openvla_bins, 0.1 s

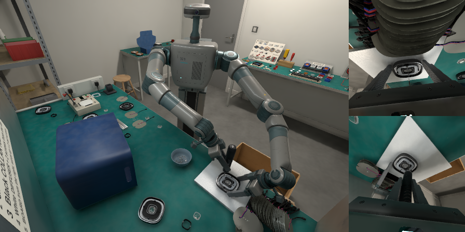R 265 247 854, 53 75 39, 18 -55 82, 33. L 314 363 878, -45 45 77, -67 41 -62, 109. Base. Camera 825, 2 -82 -57

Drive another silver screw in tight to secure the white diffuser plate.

128 128 128 128 128 128 48 128 128 128 128 128 128 198 128 128 128
